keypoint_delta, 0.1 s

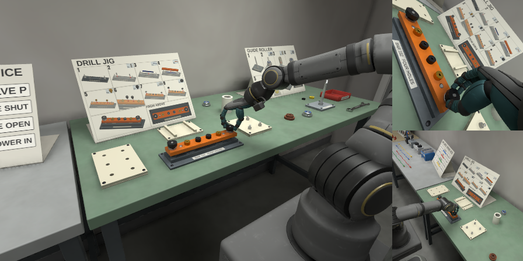R 121 305 658, -5 100 8, -82 -9 57, 21, tips 13 24 104, 21 57 105, 4 58 105. Base. Camera 369, 0 44 90, 100 0 0

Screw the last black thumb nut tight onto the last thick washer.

R498500499488499507518502496t504530487i497484495m500485494 B500500500
